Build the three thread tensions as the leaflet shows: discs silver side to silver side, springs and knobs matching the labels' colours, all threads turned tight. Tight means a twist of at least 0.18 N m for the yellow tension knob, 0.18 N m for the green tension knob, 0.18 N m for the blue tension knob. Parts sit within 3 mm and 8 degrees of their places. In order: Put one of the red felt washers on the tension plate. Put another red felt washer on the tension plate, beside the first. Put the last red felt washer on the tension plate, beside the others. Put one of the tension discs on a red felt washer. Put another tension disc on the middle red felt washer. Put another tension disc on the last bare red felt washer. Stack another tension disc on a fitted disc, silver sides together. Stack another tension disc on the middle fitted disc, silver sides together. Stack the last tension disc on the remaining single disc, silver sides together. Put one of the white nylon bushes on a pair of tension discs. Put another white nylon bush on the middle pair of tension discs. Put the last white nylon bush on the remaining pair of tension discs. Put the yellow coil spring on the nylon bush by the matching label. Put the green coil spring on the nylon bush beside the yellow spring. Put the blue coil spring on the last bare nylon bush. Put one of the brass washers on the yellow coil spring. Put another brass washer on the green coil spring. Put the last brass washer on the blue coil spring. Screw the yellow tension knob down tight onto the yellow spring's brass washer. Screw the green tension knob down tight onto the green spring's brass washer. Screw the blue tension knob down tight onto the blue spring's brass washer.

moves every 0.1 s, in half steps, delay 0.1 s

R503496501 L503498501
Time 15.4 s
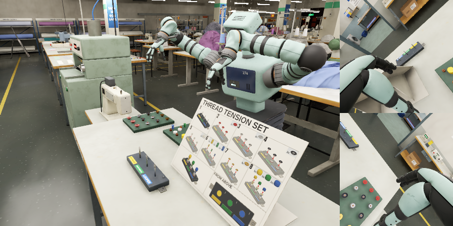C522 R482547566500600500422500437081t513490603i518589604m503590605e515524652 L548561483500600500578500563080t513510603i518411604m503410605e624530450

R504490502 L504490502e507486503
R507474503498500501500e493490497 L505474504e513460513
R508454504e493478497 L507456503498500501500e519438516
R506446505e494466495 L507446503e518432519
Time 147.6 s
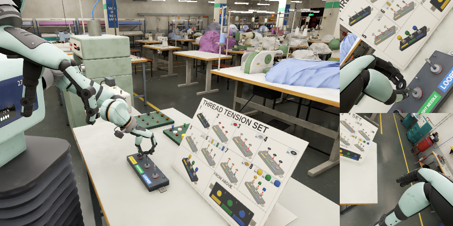C522 R460529323500600500599500484081t513490603i518589604m503590605e378511288 L477613435503600501406503467019t512477604i520444605m506445605e437587498

hold
hold
L498502504
L498506504501502497500
L498508501
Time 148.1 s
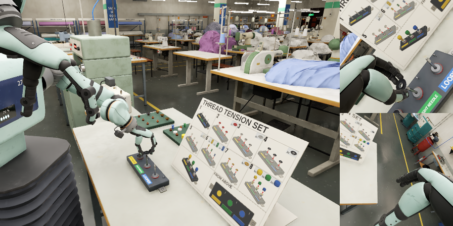C522 R460529323500600500599500484081t513490603i518589604m503590605e378511288 L477614435503600501406503467019t512477604i520444605m506445605e437588499

L498508501
hold
hold
hold
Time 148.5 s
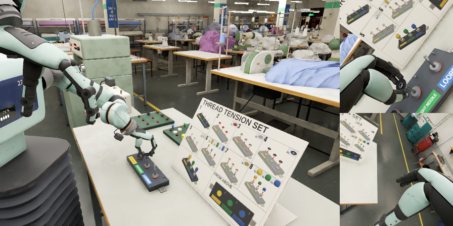C522 R460529323500600500599500484081t513490603i518589604m503590605e378511288 L477616435504600501405504468019t512477604i520444605m506445605e436588499

L497504502
L497514502t502495499m500502499
L498526501
L498534501
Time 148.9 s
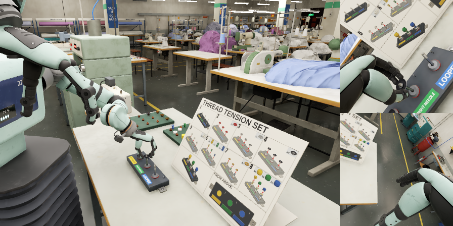C522 R460529323500600500599500484081t513490603i518589604m503590605e378511288 L476619435504600501405504468019t513477604i520444605m506445605e435589499

L498530501
L498522501
L498514501
L498510501
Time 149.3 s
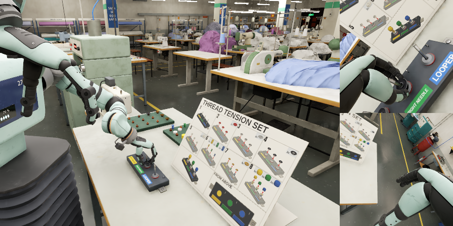C522 R460529323500600500599500484081t513490603i518589604m503590605e378511288 L476625435504600501405504468019t513477604i520445605m506445605e434590499

hold
hold
hold
Lt500496499i500503499m500501500
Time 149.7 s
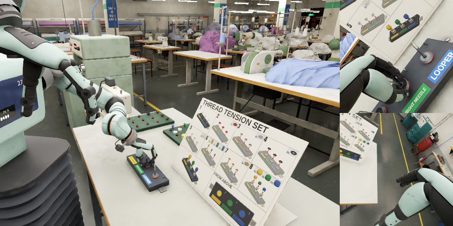C522 R460529323500600500599500484081t513490603i518589604m503590605e378511288 L476626435504600501405504468019t513477604i520445605m506446605e434590500

L498496501500502500500t500499500i500501500m500501500
Lt500501500i500499500m500499500
L498496501500502500500t500501500i500498500m500498500
L498494501t500502500i500498500m500497500
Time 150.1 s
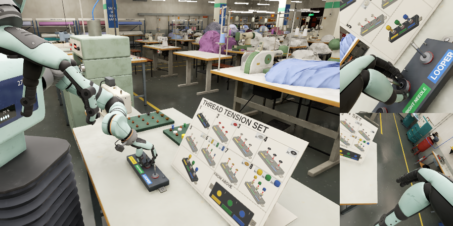C522 R461529323500600500599500484081t513490603i518589604m503590605e378511288 L476626435504600501405504469022t513478605i520443605m506445605e434590500

L497488502t500503500i500497500m500497500
L497476502t500505500i500495500m500495500
L498464504e510488500
L500446514500498500500m500497500
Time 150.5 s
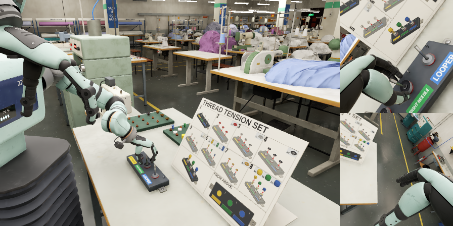C522 R460529323500600500599500484081t513490603i518589604m503590605e378511288 L476621435504600501405504469031t513482605i520439605m506440605e435589500

L503434529500496500500
L503450561500488500500
L504472591500478500500
L504486604500476500500
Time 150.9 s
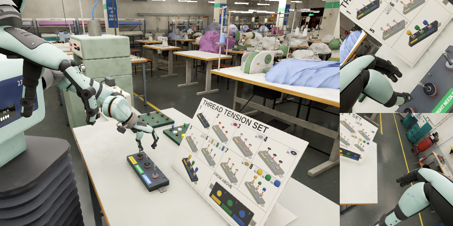C522 R461529322500600500599500484081t513490603i518589604m503590605e378511288 L477611448504600501408504461033t513483605i520438605m506438605e433585508

L500494607500476500500
L497498606501474502500
L496498604501474502500
L495498603500474500500
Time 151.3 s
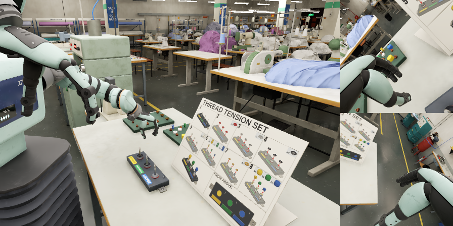C522 R460529323500600500599500484081t513490603i518589604m503590605e378511288 L477611471503600501417503444033t513483605i520438605m506438605e424579524

L494498604502474499500
L491498603503476501500
L489498604501476502500
L489498604500474500500
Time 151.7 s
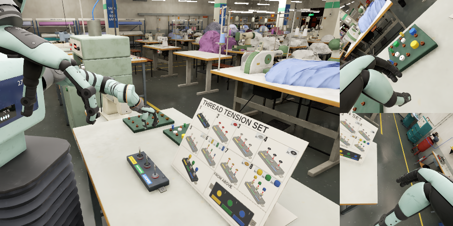C522 R460529323500600500599500484081t513490603i518589604m503590605e378511288 L476611494502600501429503430033t513483605i520438605m506438605e413571537

L488498603502474499500
L485496602502476499500
L485496602501476502500
L485498602501476502500
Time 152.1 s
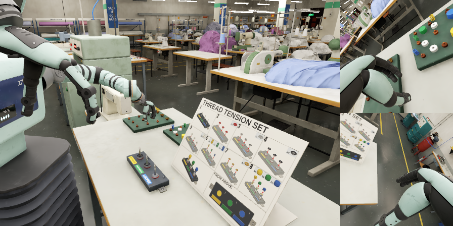C522 R460529323500600500599500484081t513490603i518589604m503590605e378511288 L473611516502600502444502417033t513483605i520438605m506438605e402560545

L485498602502476499500
L484496603502474499500
L484496603500474500500
L484498601501476502500
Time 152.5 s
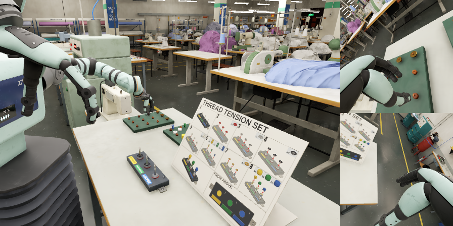C522 R460529323500600500599500484081t513490603i518589604m503590605e378511288 L470611539502600502460502408033t513483605i520438605m506438605e394550549

L487502601503476501500
L487506601502476499500e487506502
L487514598502478499500
L489526583503486501500
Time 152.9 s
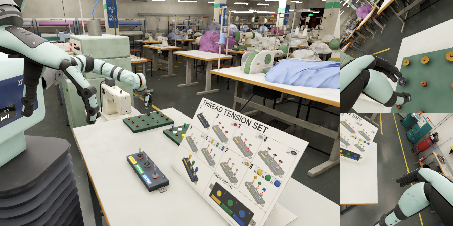C522 R461529323500600500599500484081t513490603i518589604m503590605e378510288 L467613562501600502477502403033t513484605i520438605m506438605e390549549

L491538562
L495536532
L498530508
L498516497
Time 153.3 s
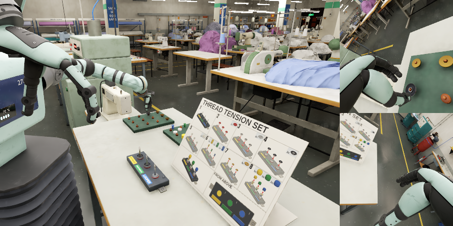C522 R461529323500600500599500484081t513490603i518589604m503590605e378510288 L467621570500600503479503402033t513484605i520438605m506438605e390555549

hold
hold
hold
hold
hold
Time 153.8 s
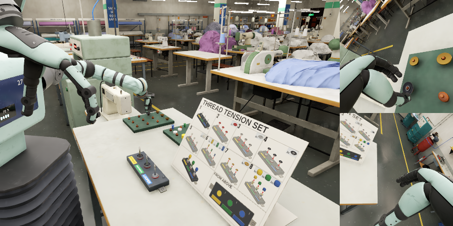C522 R461529323500600500599500484081t513490603i518589604m503590605e378510288 L466622570500600503479503402033t513484605i520438605m506438605e390555549

hold
L498496497
hold
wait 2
L498510501
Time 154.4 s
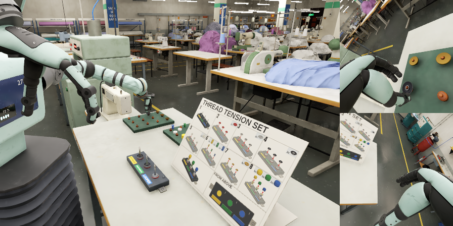C522 R461529323500600500599500484081t513490603i518589604m503590605e378510288 L466622570500600503479503402033t513484605i520438605m506438605e390555549

L498522501
L500520500
L499512498
L497506499
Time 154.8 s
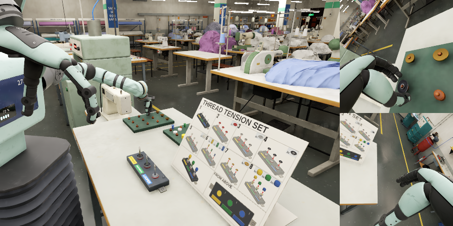C522 R461529323500600500599500484081t513490603i518589604m503590605e378510288 L467626570500600503479503402033t513484605i520438605m506438605e390559548

hold
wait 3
L499494498
hold
hold
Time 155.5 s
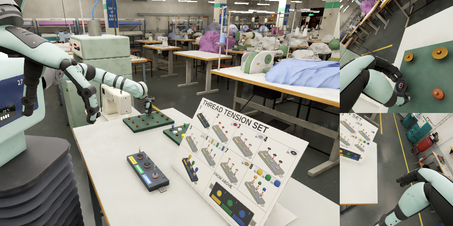C522 R461529323500600500599500484081t513490603i518589604m503590605e378510288 L467626570500600503479503402033t513484605i520438605m506438605e390559548

hold
Lt500494500i500505500m500504500
hold
Lt500494500i500506500m500504500
Lt500495500i500506500m500504500
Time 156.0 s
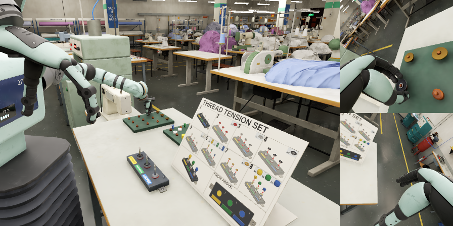C522 R461529323500600500599500484081t513490603i518589604m503590605e378510288 L467626570500600503479503402023t513478605i520443605m506442605e390559548

Lt500496500i500506500m500504500
Lt500501500i500501500m500504501
Lt500496499i499502499m500501500
Lt501492498i499503499m500502499
